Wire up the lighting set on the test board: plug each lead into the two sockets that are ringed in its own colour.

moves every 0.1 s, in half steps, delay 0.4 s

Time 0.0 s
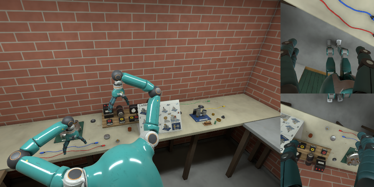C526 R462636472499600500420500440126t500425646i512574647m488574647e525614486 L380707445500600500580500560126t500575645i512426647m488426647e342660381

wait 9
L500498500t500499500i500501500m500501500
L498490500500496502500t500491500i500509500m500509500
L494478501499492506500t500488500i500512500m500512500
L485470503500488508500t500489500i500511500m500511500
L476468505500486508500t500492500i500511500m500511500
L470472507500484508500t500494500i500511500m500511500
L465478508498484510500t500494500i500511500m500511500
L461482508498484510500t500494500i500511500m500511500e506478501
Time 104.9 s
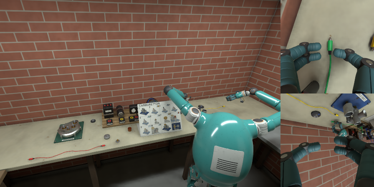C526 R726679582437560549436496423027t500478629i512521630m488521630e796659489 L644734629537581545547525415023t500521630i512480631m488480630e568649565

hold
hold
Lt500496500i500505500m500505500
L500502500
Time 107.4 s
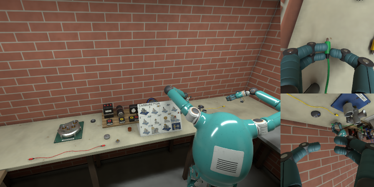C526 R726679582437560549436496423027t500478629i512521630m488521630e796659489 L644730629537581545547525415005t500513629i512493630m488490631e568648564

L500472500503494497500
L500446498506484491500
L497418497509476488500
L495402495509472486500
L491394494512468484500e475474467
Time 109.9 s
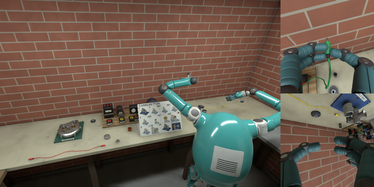C526 R726679582437560549436496423027t500478629i512521630m488521630e796660489 L616645617490538592598521502004t500513630i512494630m488490631e550635543

Lt500499499 B493510506
L496500499 B489517511
B485524514
B481529517
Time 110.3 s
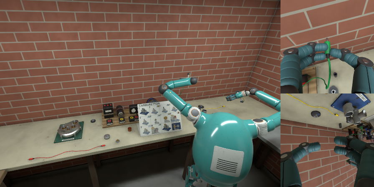C526 R726679582437560549436496423027t500478629i512521630m488521630e795660489 L616645617490538592598521502004t500513630i512493630m488490631e550635543

Lt500498499 B479532519
B479533520
B479532519
B480530518
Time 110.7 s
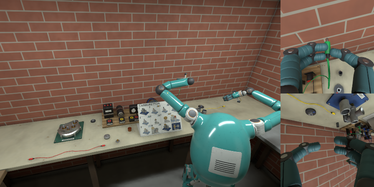C526 R713679582435560547439496421027t500478629i512521630m488521630e783660491 L602645613487538592598521505004t500513630i512493630m488490631e536635535

B483526516
B486521513
B491515509
B495508505
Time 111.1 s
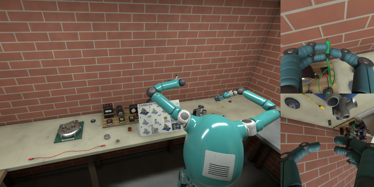C526 R689679580433560543444496417027t500478629i512521630m488521630e765660493 L577646605482538591597521511004t500513630i512493630m488490631e516635523

B498504502
B499506503
B498513507
B495520511
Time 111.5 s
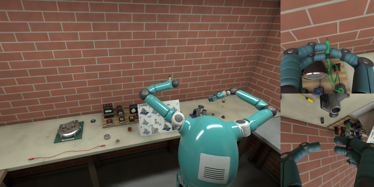C526 R675679578431560541447496416027t500478629i512521630m488521630e756660494 L562645599479538590597520514004t500513630i512493630m488490631e506635516

B493526513
B492531515
B491533517
B491534518
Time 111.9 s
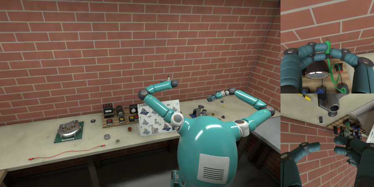C526 R671679579430560540448496415027t500478629i512521630m488521630e751660496 L557645598477538590597521516004t500513630i512493630m488490631e500635514

B491534517
B492533517
B493529515
B494525513
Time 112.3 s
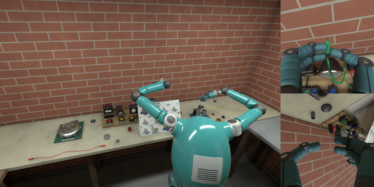C526 R650679579429560536452496412027t500478629i512521630m488521630e734660501 L536646593473538588596521520004t500513630i512493630m488490631e483635506

B495520510
B496514507
B498507504
hold
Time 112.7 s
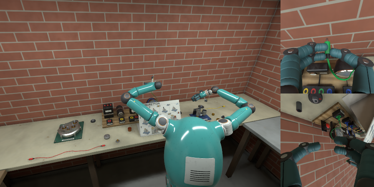C526 R630679579427560533456496410027t500478629i512521630m488521630e718660505 L515646587469538587595520525004t500513630i512493630m488490631e467635499

hold
hold
hold
hold
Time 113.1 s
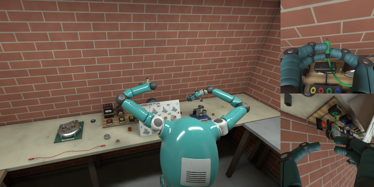C526 R622679579427560532458496409027t500478629i512521630m488521630e713660506 L507646585467538586594520527004t500513630i512493630m488490631e462635496

hold
hold
L500508502492496498500
L497518503483490494500
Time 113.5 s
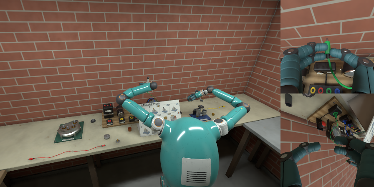C526 R623679579426560532458496409027t500478629i512521630m488521630e714660506 L507645585467538586594521527004t500513630i512493630m488490631e463635496

L497528505475486492500
L497532505471484491500
L495534505470482489500
L495534503470482487500
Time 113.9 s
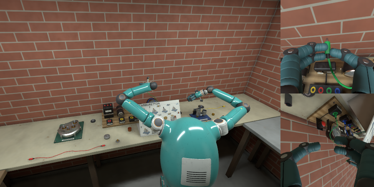C526 R623679579426560532458496409027t500478629i512521630m488521630e713660506 L507646585467540585594521527004t500513630i512493630m488490631e463635497

L494534501471482485500
L492534498471482485500
L492534498473482485500
L491534494473482484500
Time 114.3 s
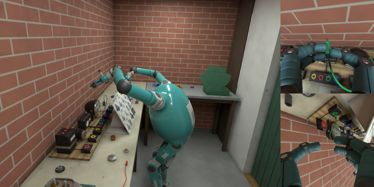C518 R455626704446560441572496431027t500478629i512521630m488521630e553606767 L410601596422561484496521598004t500513630i512493630m488490631e476578535

L505532489509482469500
L507532489509482469500
L509532491509482469500e491500513
L511534491511482469500e493502509
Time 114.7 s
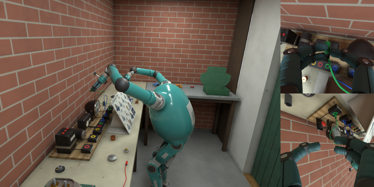C518 R455626704446560441572496431027t500478629i512521630m488521630e553606767 L410609594441578477488519597004t500513630i512493630m488490631e472578539

L511532493513482470500
L511534491513482470500
L511532493513482470500
L511532493515482472500
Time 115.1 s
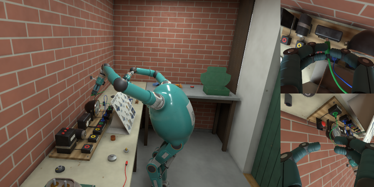C518 R455626704446560441572496431027t500478629i512521630m488521630e553606767 L413616592465591476479517596004t500513630i512493630m488490631e470579542

L512534495517482472500
L511534493517482472500
L511534493517482472500
L511534493519482474500
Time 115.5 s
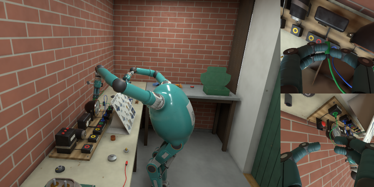C518 R455626704446560441572496431027t500478629i512521630m488521630e553606767 L416624590489598482469513594004t500513630i512493630m488490631e468582543

L512536495520482476500
L510536495522482476500
L510536495522482476500
L511536493522482476500
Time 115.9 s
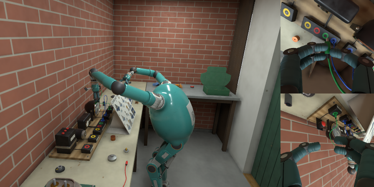C518 R455626704446560441572496431027t500478629i512521630m488521630e553606767 L419631589511599495458509591004t500513630i512493630m488490631e467586541

L512536495524482477500
L512536495524482479500
L512536495524482479500
L512538495526482479500
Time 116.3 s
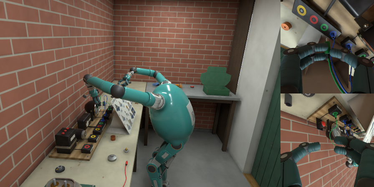C518 R455626704446560441572496431027t500478629i512521630m488521630e553606767 L422639589529595513448504585004t500513630i512493630m488490631e466591537

L510538495526482481500
L510538495526482483500
L512536495528482483500
L512536495526482483500
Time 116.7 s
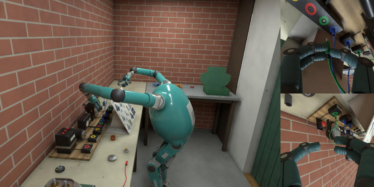C518 R455626704446560441572496431027t500478629i512521630m488521630e553606767 L424647588541585534437499577004t500513630i512493630m488490631e468597532

L508530497521486488500e509512487
L506520499515490492500
L504508502
L502504500
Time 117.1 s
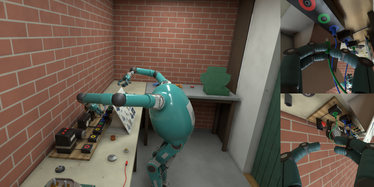C518 R455626704446560441572496431027t500478629i512521630m488521630e553606767 L427654587545572553428495569004t500513630i512493630m488490631e469601528

L500500500500500500500
hold
L500504498
L497520494496500498500
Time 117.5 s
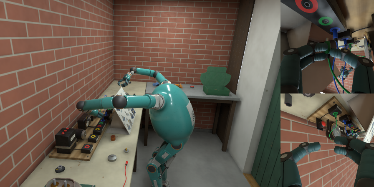C518 R455626704446560441572496431027t500478629i512521630m488521630e553606767 L428658587545562564422492562004t500513630i512493630m488490631e471603526

L495534490494500499500
L495534494
L498526498498500500500
L500520500
L500516500
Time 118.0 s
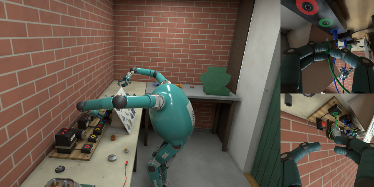C518 R455626704446560441572496431027t500478629i512521630m488521630e553606767 L428661586545563563422494562004t500513630i512493630m488490631e470605527

L500512500
L500508500
L500506500
hold
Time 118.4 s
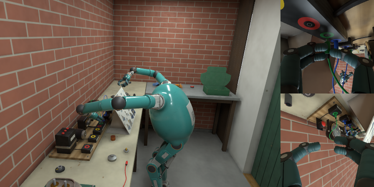C518 R455626704446560441572496431027t500478629i512521630m488521630e553606767 L427667586545564562422495562004t500513630i512493630m488490631e469606528

hold
Lm500504498
hold
hold
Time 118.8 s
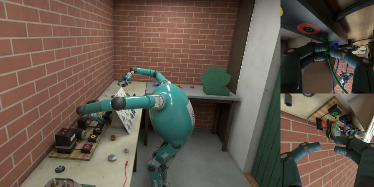C518 R455626704446560441572496431027t500478629i512521630m488521630e553606767 L427668586545564563422495562004t500513630i512493630m488490631e469607528

Lt500497498i500501499
L500504502t500492496i500504498m500508496
L500508502t500488493i500508495m500512493
L500512502t500486492i500509495m500513492
L498514498m500515491
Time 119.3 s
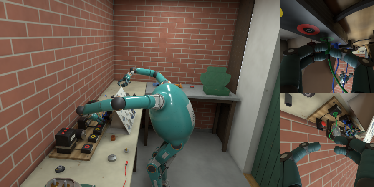C518 R455626704446560441572496431027t500478629i512521630m488521630e553606767 L427668586545564562422495562004t500513630i512493630m488490631e469607528

L498514496t500487492
L500516496m500516490
L504518498
L504518500
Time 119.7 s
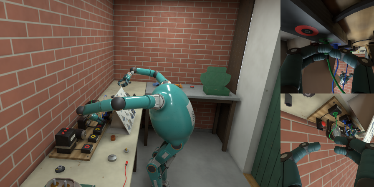C518 R455626704446560441572496431027t500478629i512521630m488521630e553606767 L427669587545563563422494562000t500511629i512501626m488489631e468607528

L504516500
L502518500
L500520498
Lt500487492m500515493
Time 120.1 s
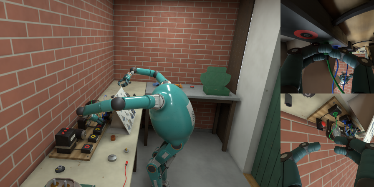C518 R455626704446560441572496431027t500478629i512521630m488521630e553606767 L427670587545563563422494562000t500511629i512501626m488489631e468608528

L500520498
hold
hold
L500516498t500493496i500501499m500508497
L500510500t500500501i500501500m500501500
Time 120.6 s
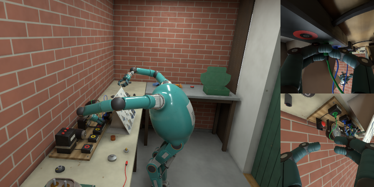C518 R455626704446560441572496431027t500478629i512521630m488521630e553606767 L427671587545563563422494562000t500511629i512501626m488489630e468608528

L500504500t500502500i500498500m500499500
L500498502t500503500i500497500m500498500
L498492500t500504500i500495500m500496500
L496484496t500509501i500487502m500492500
L491474489t500509500i500483503m500490500
L488466483t500506500i500485503m500494500
L488464483i500491502m500498500
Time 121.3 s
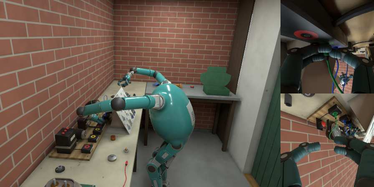C518 R455626704446560441572496431027t500478629i512521630m488521630e553607767 L427670587545564562422495562003t500513629i512499626m488487630e468608528

L490466485i500495501
L495480490i500498501
L498492496
Li500499501
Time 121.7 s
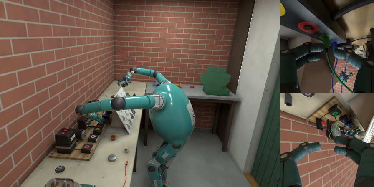C518 R455626704446560441572496431027t500478629i512521630m488521630e553606767 L425664584545564563422494562024t500522629i512483629m488479630e468606528

hold
hold
L500502500
hold
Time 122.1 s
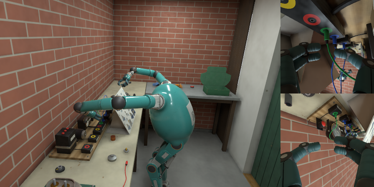C518 R455626704446560441572496431027t500478629i512521630m488521630e553606767 L424661582545564563422495562026t500522629i512480630m488479630e469606528

L500504500
hold
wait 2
L500474500t500499500i500501500
L502444500t500496499i500503499m500502499e510478497
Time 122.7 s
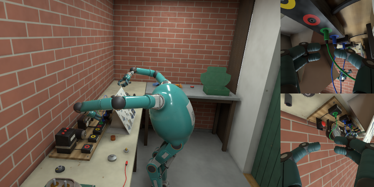C518 R455626704446560441572496431027t500478629i512521630m488521630e553606767 L424661583545564563422495562026t500522629i512479630m488479630e468606528

L508418499t500499500i500501500m500501500e515466494
L514404501t500497499i500502499m500503499
L520398500t500501501i500500501m500501501
L526398499
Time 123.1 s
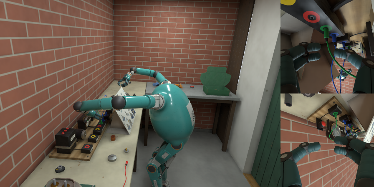C518 R455626704446560441572496431027t500478629i512521630m488521630e553606767 L424655583545564563422495562024t500521629i512480630m488479630e469604528

L534402498
L542404498
L552410499
L562418500
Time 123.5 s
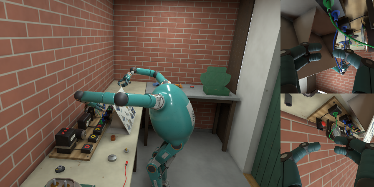C518 R455626704446560441572496431027t500478629i512521630m488521630e553607767 L427637583545564563422494562022t500520629i512481630m488481630e473599526

L572426498
L576438498
L566456497
L548474499
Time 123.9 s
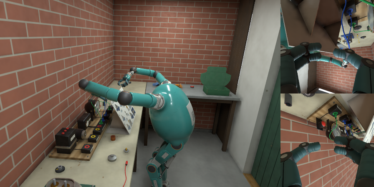C518 R455626704446560441572496431027t500478629i512521630m488521630e553607767 L439614582545564563422494562023t500521630i512481631m488481631e482594520

L524488499
L506498499500502500500
L500500500
hold
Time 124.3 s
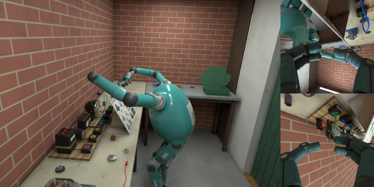C518 R455626704446560441572496431027t500478629i512521630m488521630e553607767 L453604582545564563421494562023t500521630i512481631m488481631e490594514

hold
hold
hold
hold
L500498500
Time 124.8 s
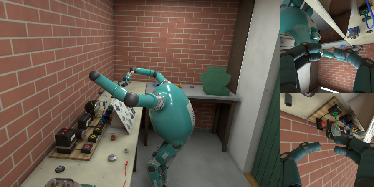C518 R455626704446560441572496431027t500478629i512521630m488521630e553607767 L454603582545564562422494562023t500521630i512481631m488481631e490594514

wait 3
B500498499
B500494495
L500500502 B501487490
B502481486
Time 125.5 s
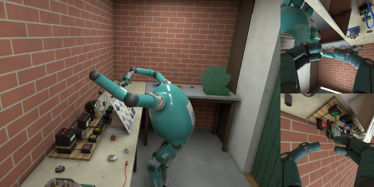C518 R455626704446560441572496431027t500478629i512521630m488521630e553607767 L454603582545564562422494562023t500521630i512481631m488481631e490594514

B502475482
B502470478
B502467476
B501466475
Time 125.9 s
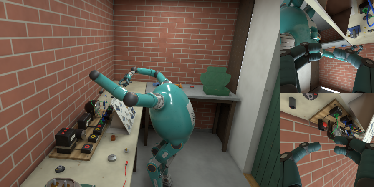C518 R458626711445560442570496429027t500478629i512521630m488521630e558607772 L454603589547563561424494564023t500521630i512481631m488481631e488594520

B501466474
B502467475
B502470477
B502473480
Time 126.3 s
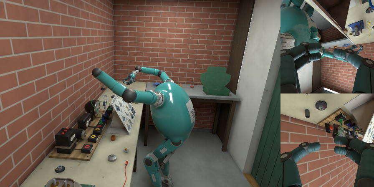C518 R469626733441560446565496424027t500478629i512521630m488521630e572607785 L456603610551564558428494570023t500521630i512481631m488481631e485594539

B501478483
B501484488
B501491493
B501496497
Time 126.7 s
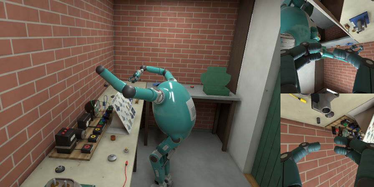C518 R481626752437560450560496420027t500478629i512521630m488521630e588607797 L460603631555564554434495574023t500521630i512481631m488481631e484594558

B502495496
B504489491
B507482485
B509476481
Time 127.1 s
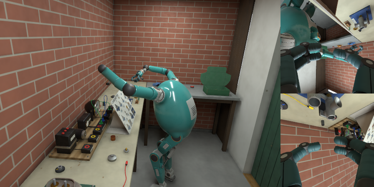C518 R485626759436560452558496418027t500478629i512521630m488521630e594607801 L461603639556564552435494576023t500521630i512481631m488481631e483594565

B511470477
B512467474
B513466473
B513466472
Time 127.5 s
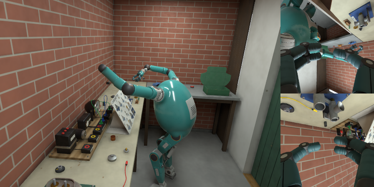C518 R490626770434560455554496416027t500478629i512521630m488521630e600607808 L462603650558564550438494579023t500521630i512481631m488481631e481594576

B512468474
B511471476
B510475480
B507481485
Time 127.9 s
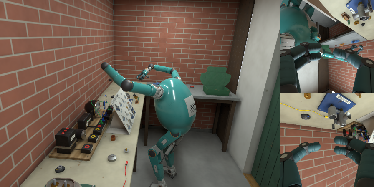C518 R503626792431560460547496412027t500478629i512521630m488521630e615607821 L464603675562564545445494583023t500521630i512481631m488481631e478594600

B505488490
hold
B503496496
B508490490
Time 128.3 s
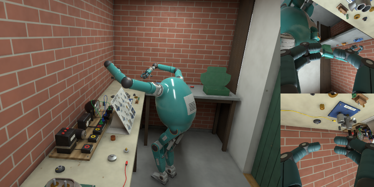C518 R513626809428560464542496409027t500478629i512521630m488521630e628607830 L468603695565564541450495587023t500521630i512481631m488481631e476594618

B515482482
B521475475
B525470470
B526467468
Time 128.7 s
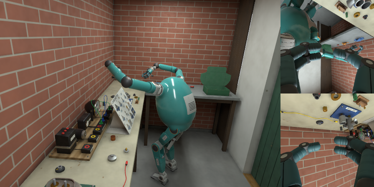C518 R516625812428560466540497408027t500478629i512521630m488521630e631607833 L468603699566563541452494587023t500521630i512481631m488481631e476594623

B526467468
B525469470
B522473473
B517479479
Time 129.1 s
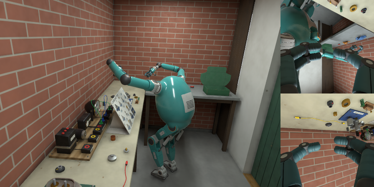C518 R527626835425560472532496405027t500478629i512521630m488521630e644607845 L470603726569564534460494591023t500521630i512481631m488481631e471594649

B511486486
B505494494
hold
hold
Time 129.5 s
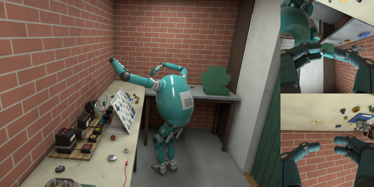C518 R540626855423560478524496403027t500478629i512521630m488521630e657607855 L475603752572564528467495594023t500521630i512481631m488481631e469594675

hold
hold
hold
hold
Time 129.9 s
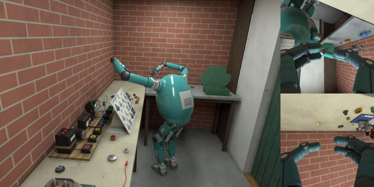C518 R542626857423560479523496403027t500478629i512521630m488521630e659607857 L475603754572564528468494595023t500521630i512481631m488481631e469594678

hold
L494502515503506506500
L487504533507514513500
L483508550510520519500
